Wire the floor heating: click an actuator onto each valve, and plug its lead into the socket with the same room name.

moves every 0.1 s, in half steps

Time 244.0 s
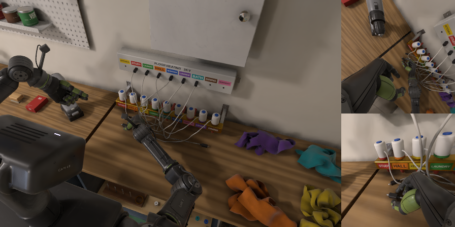C547 R449722437435571528539500592011t515527624i515564625m507544574r490540566l479539560e516693339 L419647413589544493535422448016t515475624i515432626m506456574r490460566l479461559e328648375

Ri501495500
R501498497t500503500i501495500
Rt499503500i500495500
Rt499503500i500495500
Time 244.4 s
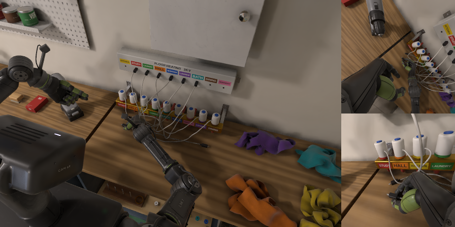C547 R449722437435571528539500592005t516530624i516558626m507544574r490540566l479539560e515693339 L419647413589544493535422448016t515475624i515432626m506456574r490460566l479461559e328648375

Rt499503500i500495500
Rt500503499i501495498
Rt501514496i503486494m500500498r500500498l500500498
Rt502521493i504479491m500500497r500500497
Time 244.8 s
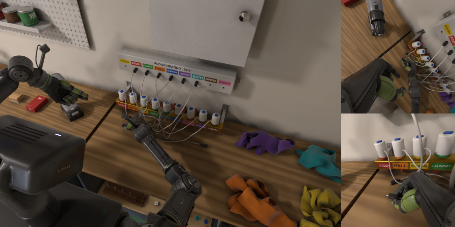C547 R449722437435571528539500592003t516531624i517555625m507544574r490540566l479539559e515693339 L419647413589544493535422448016t515475624i515432626m506456574r490460566l479461559e328648375

Rt501514496i502487495m500500497l501500497
Rm500500497r500500497
R500496496m500500497r500500497l501500498
R501492485m500500497r500500497l500500498
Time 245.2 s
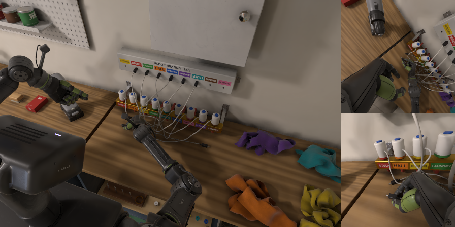C547 R449722437435571528539500592002t515532624i516555625m507544570r490540562l479539556e515693339 L419647413589544493535422448016t515475624i515432626m506456574r490460566l479461559e328648375

R500486470e515502490
R498478448m500500497r500500497l500500498e527508479
R497474429e529514470
R497476418t501515496i502486495m500500497r500501497l500501498e531520463
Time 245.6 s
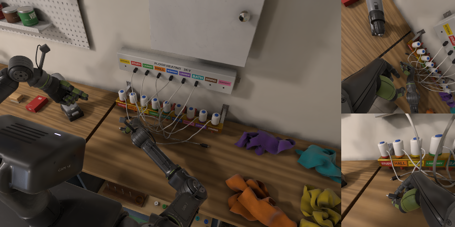C547 R449718427435571528540500592002t515532624i516555625m507544566r490540559l479540554e521696334 L419647413589544493535422448016t515475624i515432626m506456574r490460566l479461559e328648375

R497480412t502518494i503483493m500500497l500501498e530520459
R498484409t502520493i504480491e529520457
R501482410498500501500t502523492i504478490m500501498r499501499l500501499e527516458
R514478416495506504500t503525490i505475488l500501499e528512462
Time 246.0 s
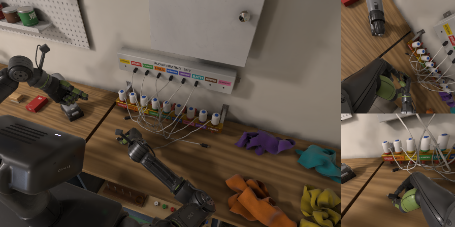C547 R448714408435570529540500592002t515533624i516555625m507544563r490541557l479541552e527700324 L419647413589544493535422448016t515475624i515432626m506456574r490460566l479461559e328648375

R530466427491512510500t503528489i505473486r499501499
R554452439482520515500i505473486r500501499
R576438451475528520500t504527489
R589432458471534526500e542472482
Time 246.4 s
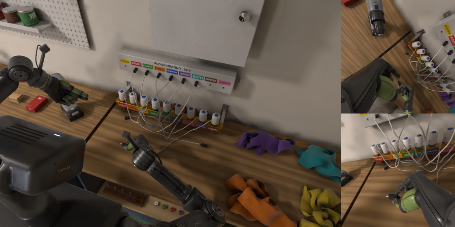C547 R459704395432567531553515583002t513533624i517555625m507545563r490542556l478542551e535700317 L419647413589544493535422448016t515475624i515432626m506456574r490460566l479461559e328648375

R592428461471536526500e544466486
R594426461471536526500e541462489
R595426463469536526500e539460490
R594426467470536528500
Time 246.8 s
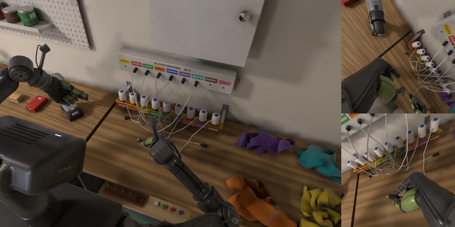C547 R479689388429560537568543560001t513533624i517555625m507545563r490542556l478542551e544692314 L419647413589544493535422448016t515475624i515432626m506456574r490460566l479461559e328648375

R597428473473538529500
R601434486477538530500e540456481
R603438500480536533500t506527489r500501500e545448473
R605440512486538537500t506524491i504476489e536456472
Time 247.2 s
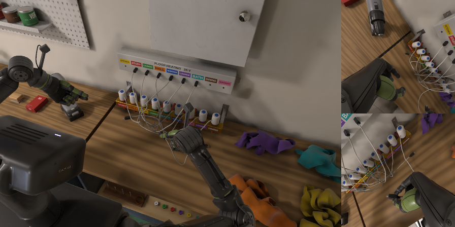C547 R500675385429551547568567530001t514533624i517555625m507545563r490543556l478542551e552683309 L419647413589544493535422448016t515475624i515432626m506456574r490460566l479461559e328648375

R605442519489538538500t506520493i504479491
R602450528491538538500t505523491i504477489
R594458540492538537500t505526490i505474487
R579474558495538538500t504527489i505473486
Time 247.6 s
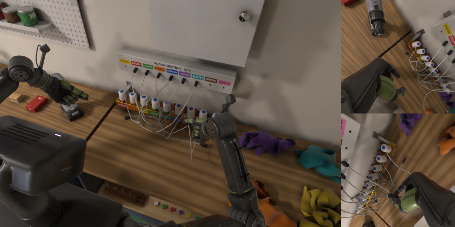C547 R523664392433536565551585507002t515533624i516555626m507545563r490543556l478542551e556677307 L420647413589544493535422448016t515475624i515432626m506456574r490460566l479461559e328648375

R565490578499538539500
R555502595503538537500i505473486
R547508602505538537500e461516557
R541508600506534532500
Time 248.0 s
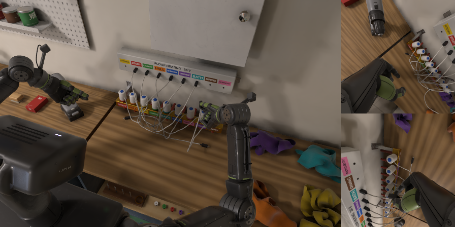C547 R536663413446517582525597496002t515533624i516555626m507545563r490543556l478542551e550679317 L420647413589544493535422448016t515475624i515432626m506456574r490460566l479461559e328648375

R536508591503530526500
R530504576504522518500
R524500564504514511500
R517498545502508506500
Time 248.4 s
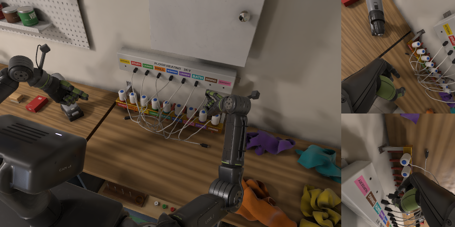C547 R544665431458508590509599496002t515533624i516555626m507545563r490543556l478542551e544677328 L419647413589544493535422448016t515475624i515432626m506456574r490460566l479461559e328648375

R510496528503504501500
R504498511502502499500t504524490i505476488
Rt503516495i503484493r500500499
Rt503512496i502487495
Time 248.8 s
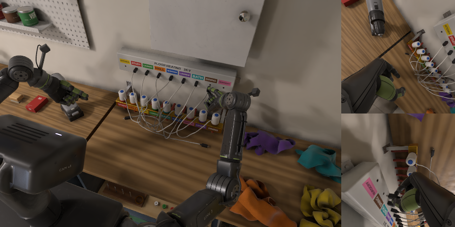C547 R545665435460507591508600496002t515533624i516555626m507545563r490543556l478542551e543675330 L419647413589544493535422448016t515475624i515432626m506456574r490460566l479461559e328648375

hold
hold
hold
hold
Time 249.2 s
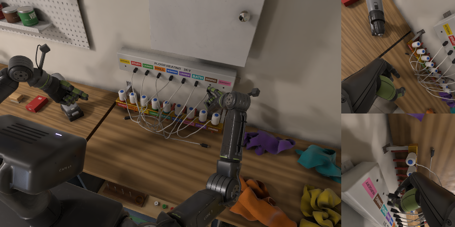C547 R545665435460507591509600496002t516533624i516555626m507545563r490543555l478542551e543675330 L419647413589544493535422448016t515475624i515432626m506456574r490460566l479461559e328648375

R503500501500498500500
R505502507500494500500
R505502509t500512497
R505500509
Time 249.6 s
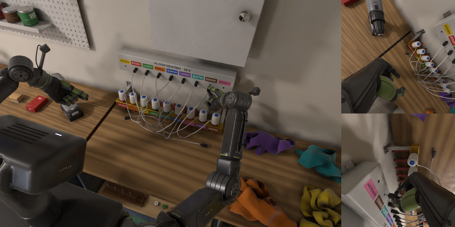C547 R546665436457507590509600496003t516532624i516555626m507545563r490543555l478542551e542673332 L419647413589544493535422448016t515475624i515432626m506456574r490460566l479461559e328648375

R505498507
R505498507
R503500503
hold
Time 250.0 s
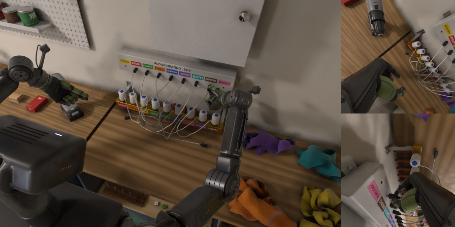C547 R547666438457507590509600496003t515532624i516555626m507545563r490543555l478542551e542672333 L419647413589544493535422448016t515475624i515432626m506456574r490460566l479461559e328648375

R504498499t503514496i503485494
R504494499t502513496i502487495
R501492502t503514496i503485494
R495494504t503517495i503482493
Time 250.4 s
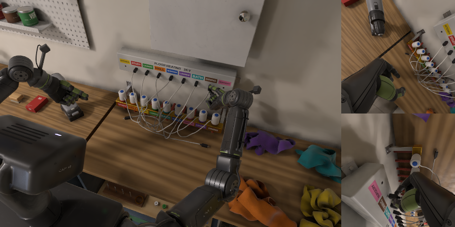C547 R547665438457507590509600496002t515532624i516555626m507545563r490543555l478542551e542672333 L419647413589544493535422448016t515475624i515432626m506456574r490460566l479461559e328648375

R495496504t504520493i504480491
R500496504t503522492i503477489
Rt504524490i505474487
Rt504527489i505472486
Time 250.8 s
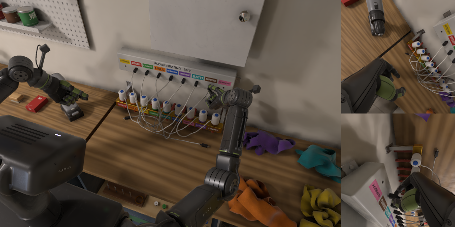C547 R547665439457507590509600496002t515533624i517555626m507545563r490543555l478542551e541671334 L419647413589544493535422448016t515475624i515432626m506456574r490460566l479461559e328648375

Ri505472486
hold
Rt505526489
hold
